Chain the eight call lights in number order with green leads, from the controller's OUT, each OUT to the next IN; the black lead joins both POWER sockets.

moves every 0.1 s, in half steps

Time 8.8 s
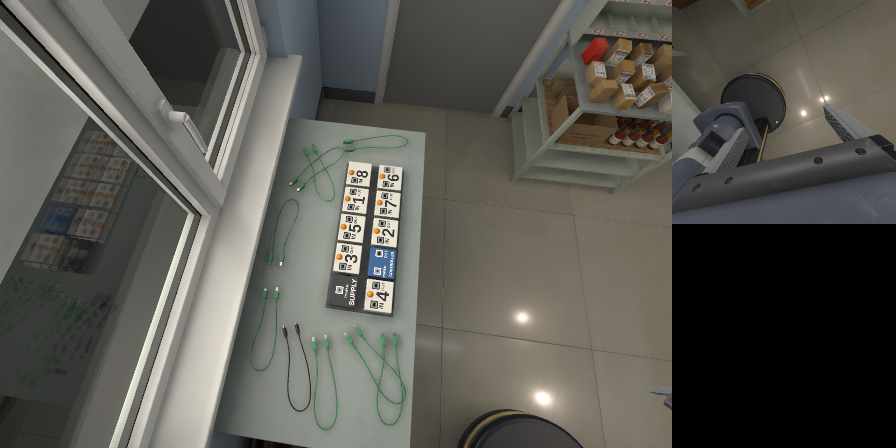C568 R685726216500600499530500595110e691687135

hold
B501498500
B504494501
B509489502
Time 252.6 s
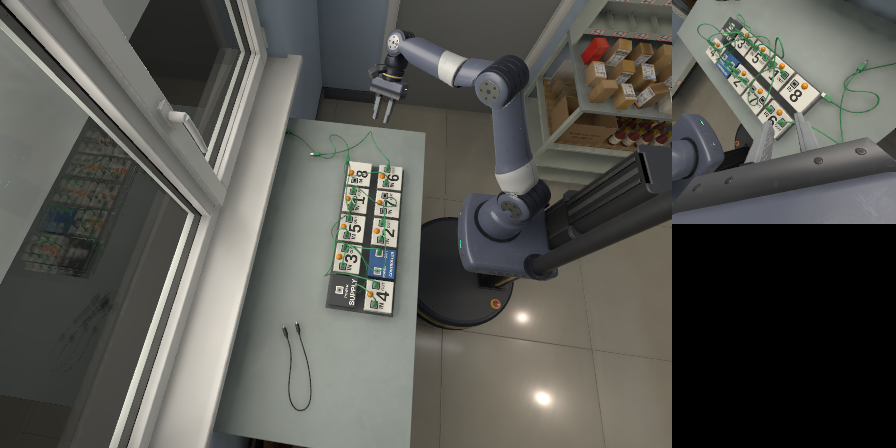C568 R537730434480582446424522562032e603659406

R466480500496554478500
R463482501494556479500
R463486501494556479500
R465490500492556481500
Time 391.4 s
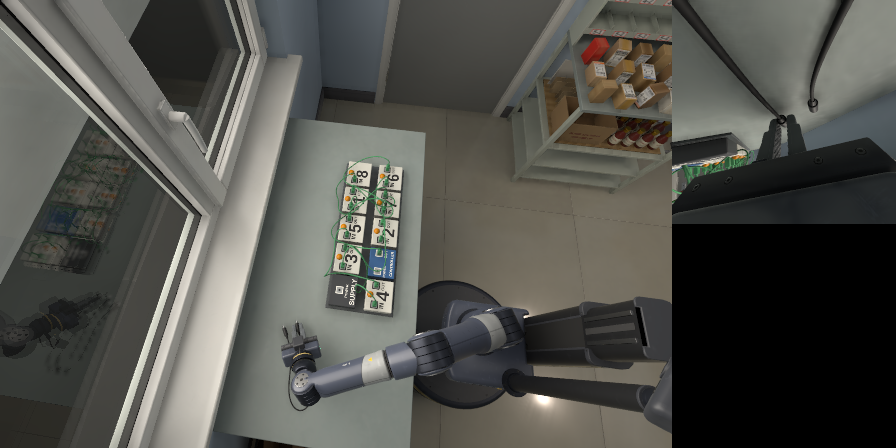C568 R470785273479564573404500472011e560724253

R516428512495504504500
R528410517485516513500
R537404524477526520500
R542412529470534526500
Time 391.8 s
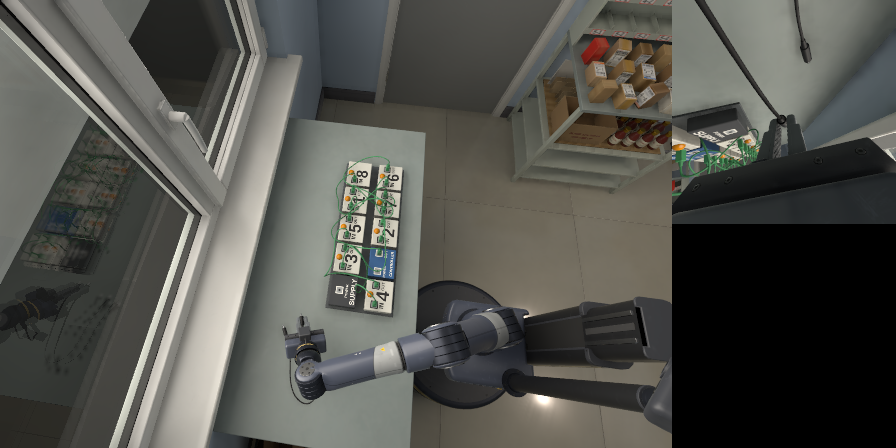C568 R476766277481571568402487486011e567714257

R542430529467538529500
R545442530465540529500
R547448532465538529500
R553456536465538529500
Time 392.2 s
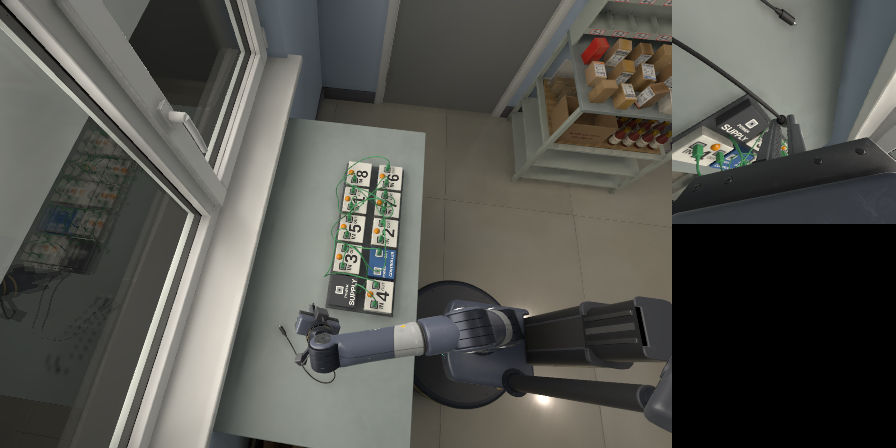C568 R485755284481583553408466520011e578703264

R555464538465538529500
R560468538465538529500
R560476538467538529500
R560482540465538529500
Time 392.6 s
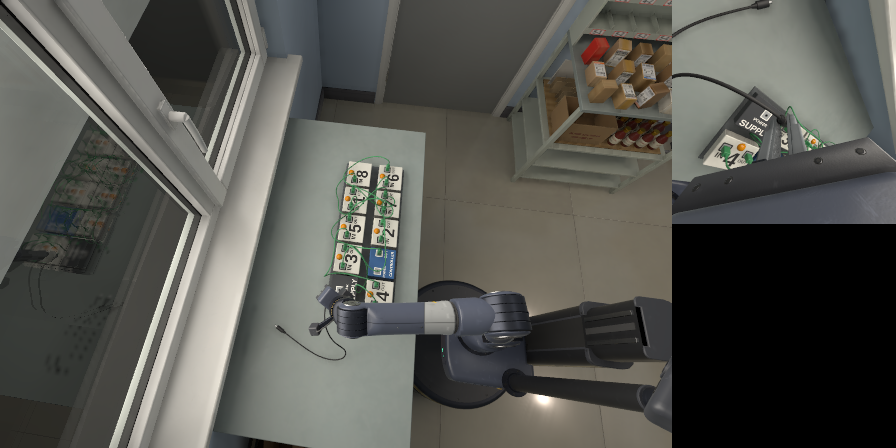C568 R498749292474590536429457555011e595693271

R561486542465538529500
R563488542467538529500
R565492541465538529500
R563496542465538529500
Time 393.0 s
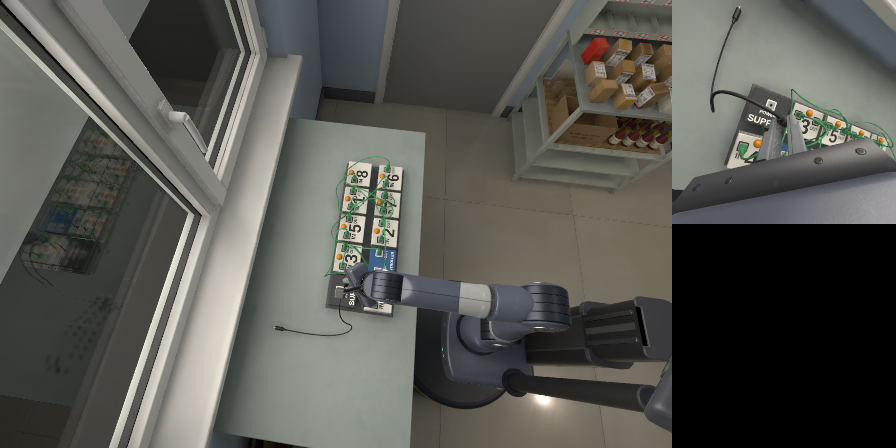C568 R511747301462590521458463583011e614688275

R563500542467538529500
R563502542467538529500
R561506542467536529500
R566514545467538529500
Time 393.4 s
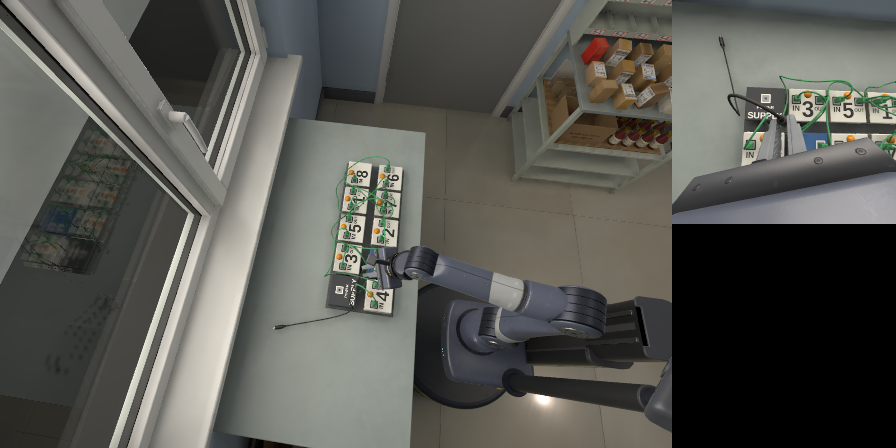C568 R525748310447584512490481598011e631686272

R566526545467538529500
R560558540472530523500
R548586534480522517500
R529592520490514509500
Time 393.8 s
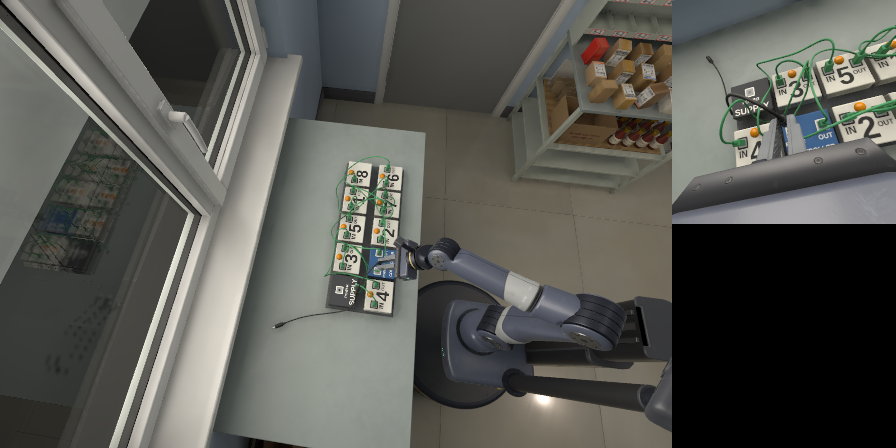C568 R536762318436577509513500599011e638687267

R513582509
R505558503
R502536501
R500516500
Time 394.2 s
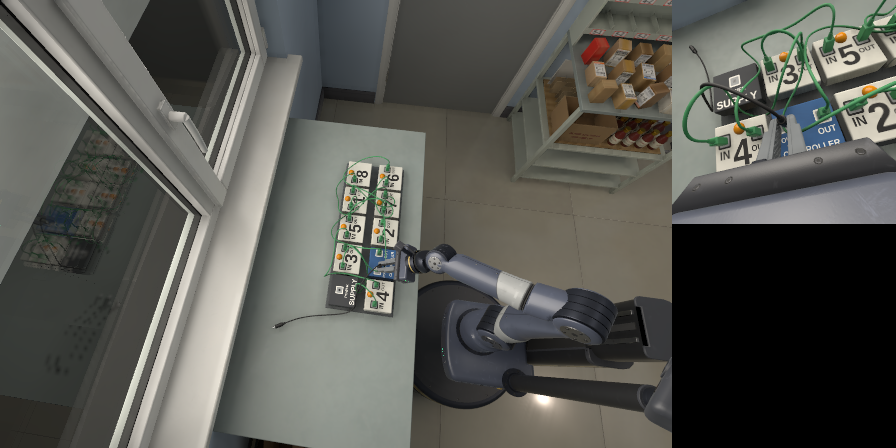C568 R537774318436577509514500599011e634686270

hold
hold
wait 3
R498500501
hold
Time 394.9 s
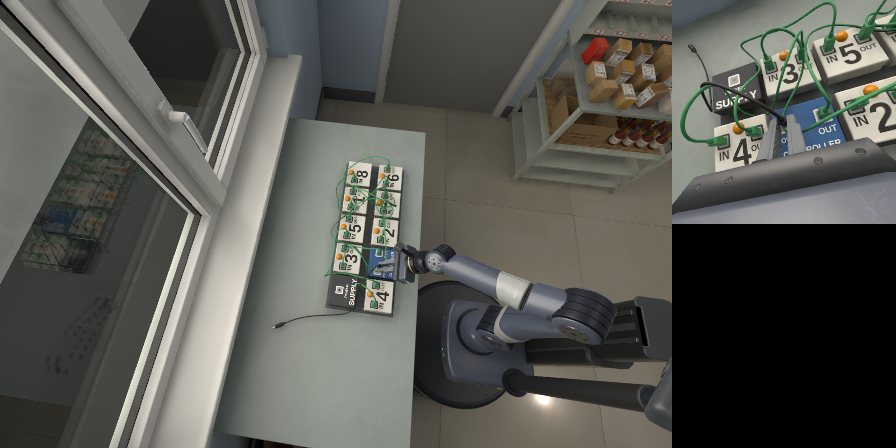C568 R537774318436577509514500599011e633686270

R498500501
hold
hold
R501500489498500499500
R501502481
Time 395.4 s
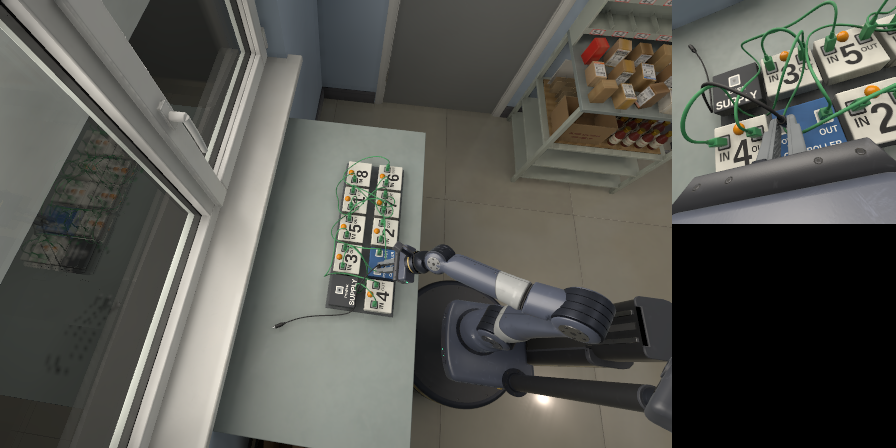C568 R537774318437577509514500599011e633686270

R498504480
R495508485
R495510491
R497512497
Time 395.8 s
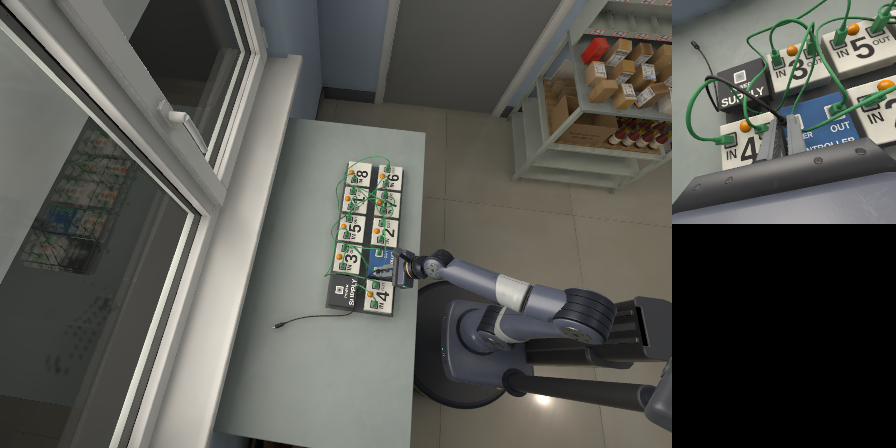C568 R536776314437577508514501599011e633686270

R501510502
R502506508
R503502518
R502500527
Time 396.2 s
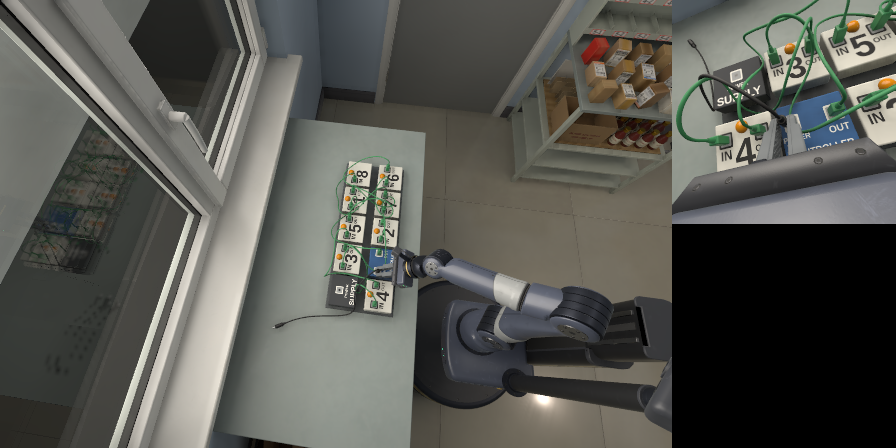C568 R536777316437577508514501599011e632686271

R503500530
R504500532
R503500530
R504500528
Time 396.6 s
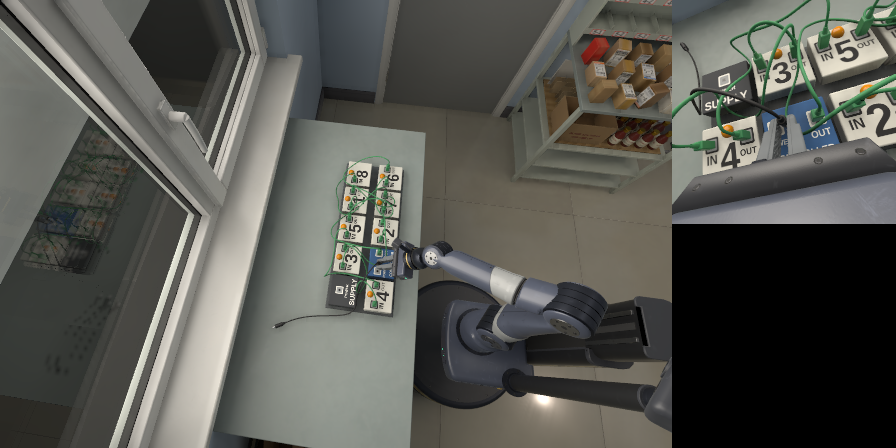C568 R537777323437577508514501599011e629686273

R503500522
R503500516
R502498506
R501498496
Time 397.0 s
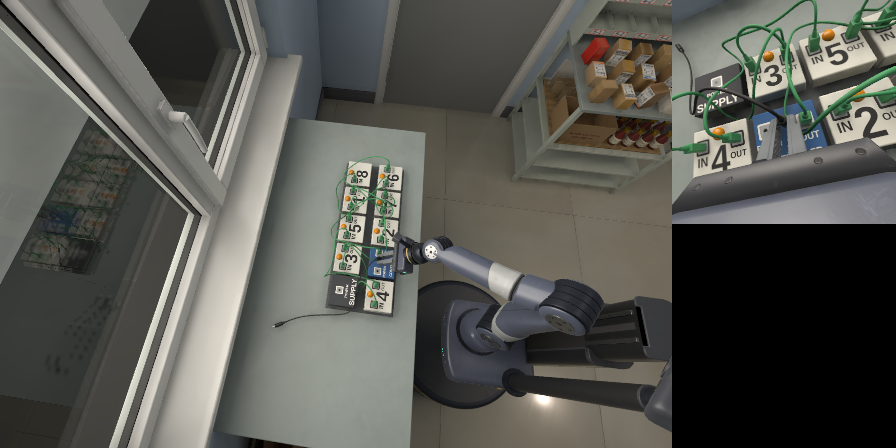C568 R537777326437577508514501599011e628686275

R497498484
R496500474
R497498470
R498498471
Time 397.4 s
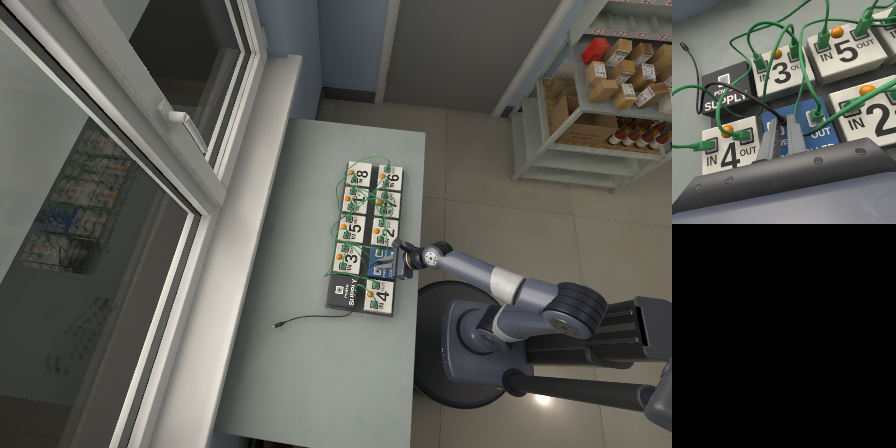C568 R537777321437577508514501599011e630686273

R499498475
R499498484
hold
R499500498
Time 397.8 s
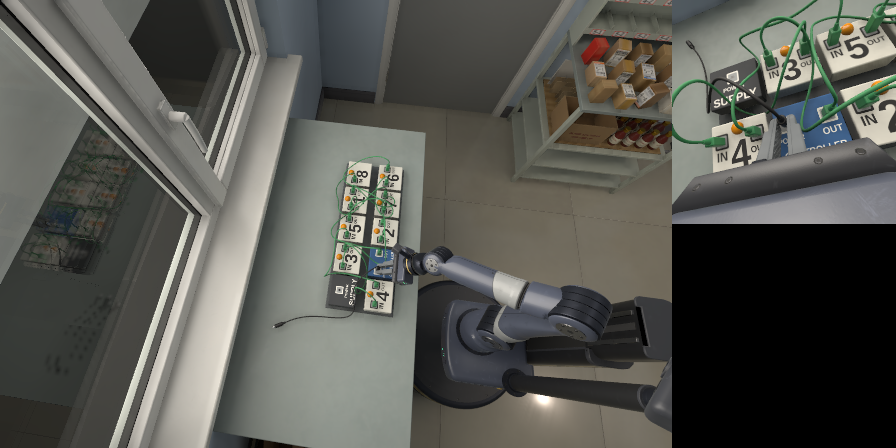C568 R537777317437577508514501599011e632686271

R500500500
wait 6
R501500502
R501504502
R500510500
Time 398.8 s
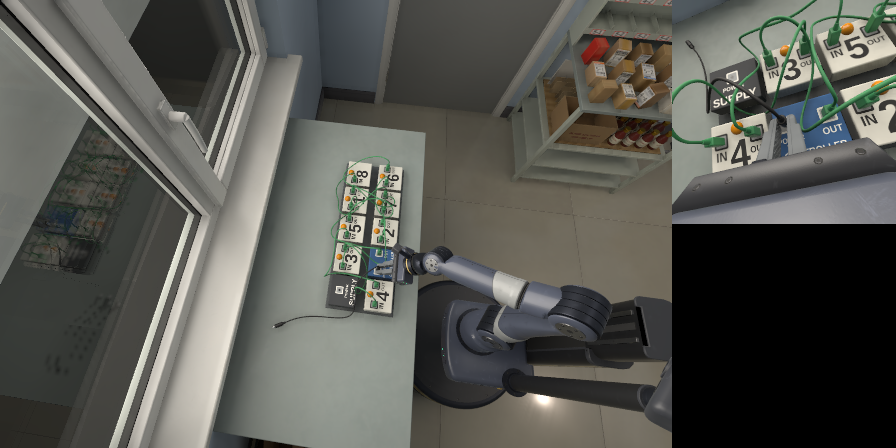C568 R537777318437577508514501599011e631686272

R500512500
R500512500
R500518500
R500522500
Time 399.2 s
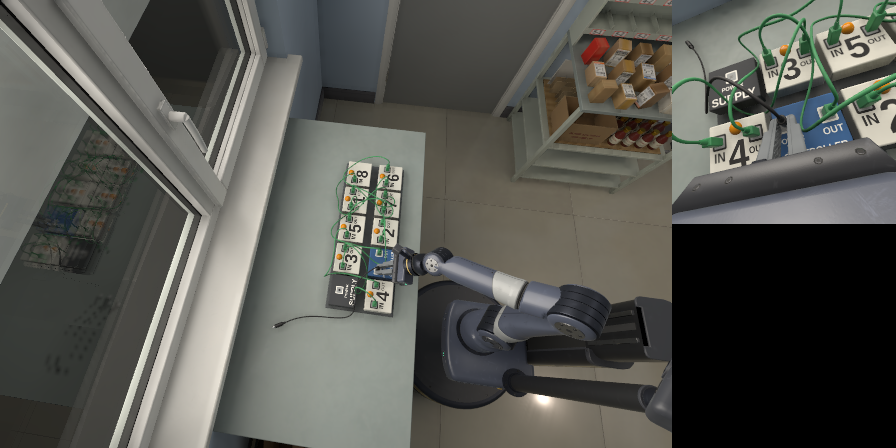C568 R536778318436576509514500599011e631686272

R500528500
R500526500
R498528501
R500524500
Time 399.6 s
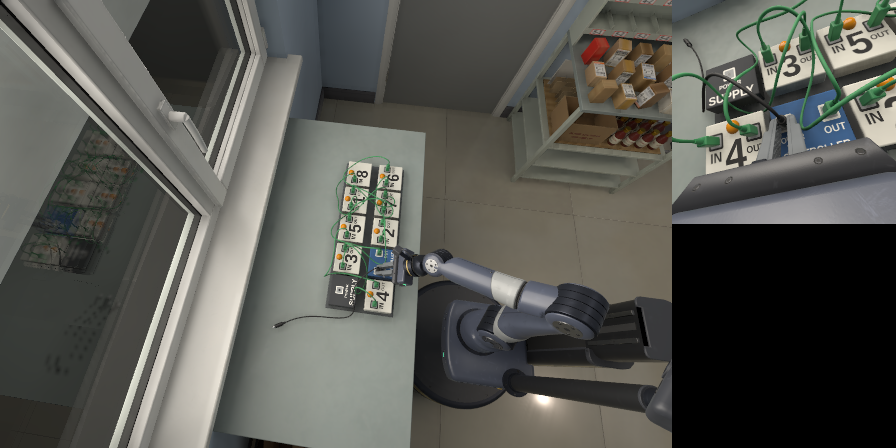C568 R537780317435576509514500599011e630686273

hold
hold
R500518500
R500510500
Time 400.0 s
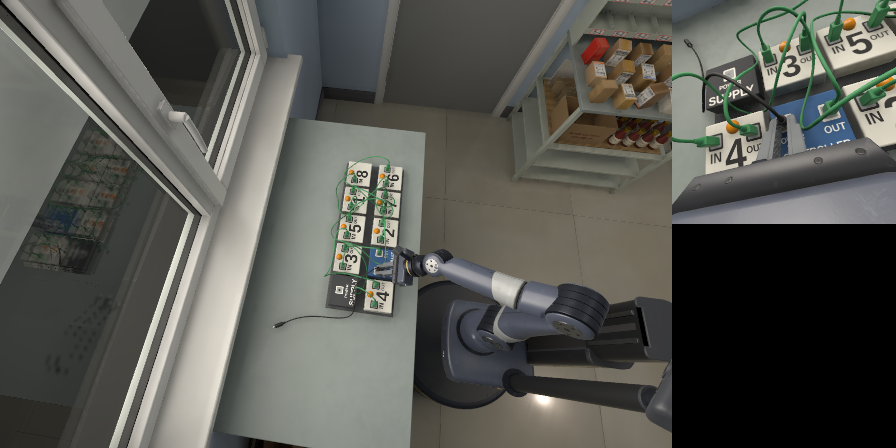C568 R537780317435576509514500599011e630686273

R500502500
R501496502
R501492502
R501490502
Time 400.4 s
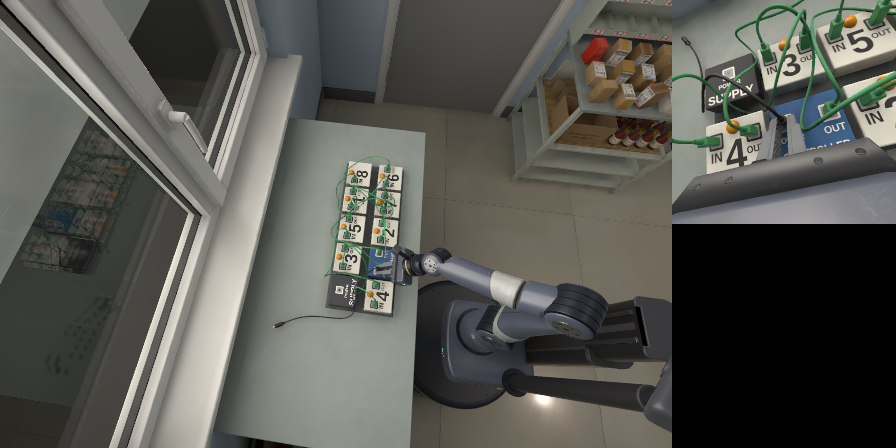C568 R537780317437577508514501599011e630686273

hold
hold
R500500500
R501508502
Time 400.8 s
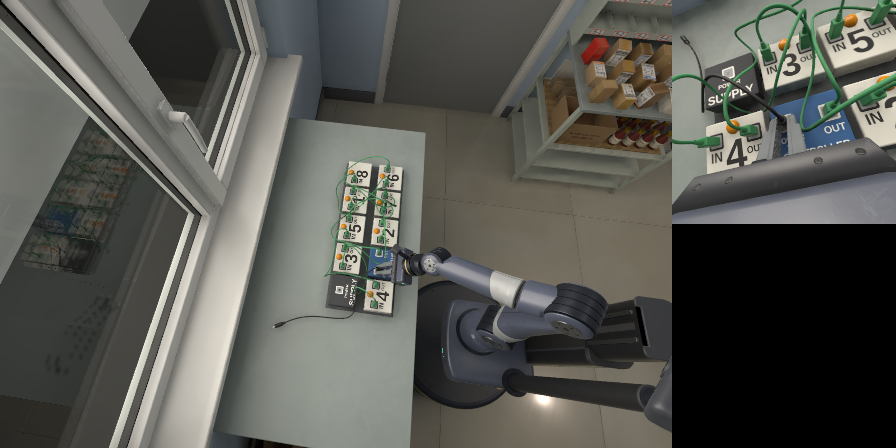C568 R537780317437578508514501599011e630686273

R501512502
R501516502
hold
hold
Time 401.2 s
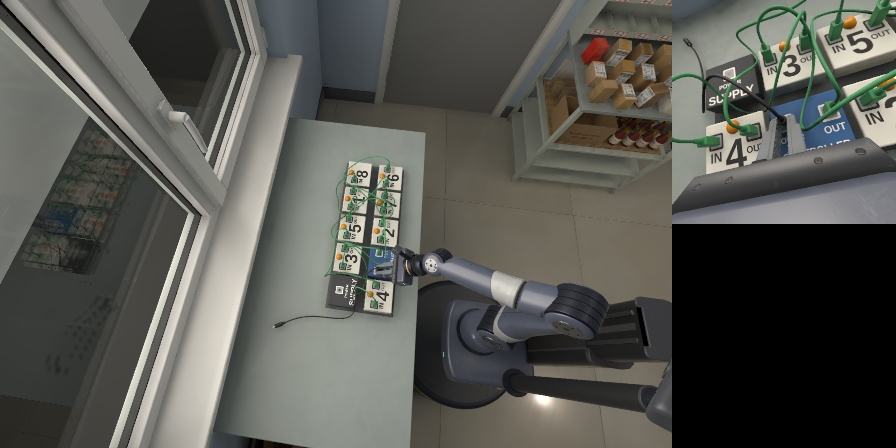C568 R537780317436576508514501599011e630686273

R500512500
R500506500501500498520
R500502500
R500500500499500498500
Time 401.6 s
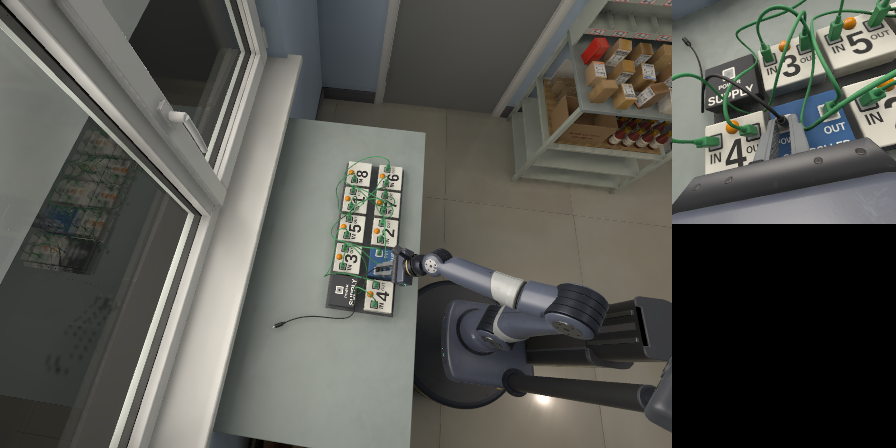C568 R536780318436576509514500599021e630686273

hold
R502498501
R508490500
R514480498
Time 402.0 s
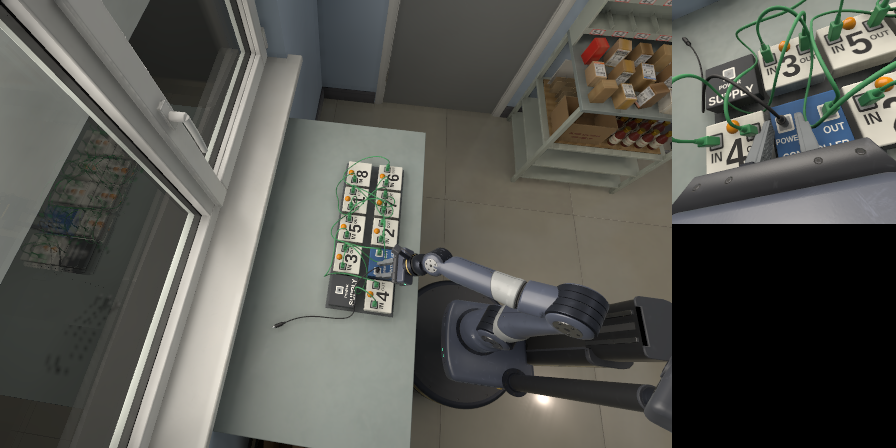C568 R537779317436577508514500599031e631686272

R524458497
R530434497
R530408495
R522396497
